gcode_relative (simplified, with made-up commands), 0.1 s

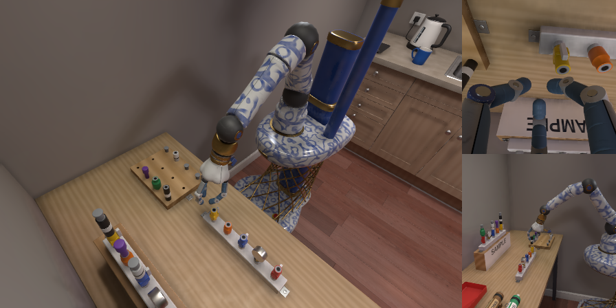R 599 156 931, 35 7 -93, 24 96 16, 24, tips 0 -20 146, 16 11 146, -18 11 146. Base. Camera 834 536 1587, -45 -54 -71, -81 59 7

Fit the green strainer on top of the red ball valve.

G91 G1 X9.1 Y-21.1 Z-0.2 A0.3 B-0.7 C-0.4 S50.6
M100 (thumb) 0.0 -3.4 -0.2
M100 (index) 3.4 1.6 -0.3
M100 (middle) -2.5 1.3 0.0
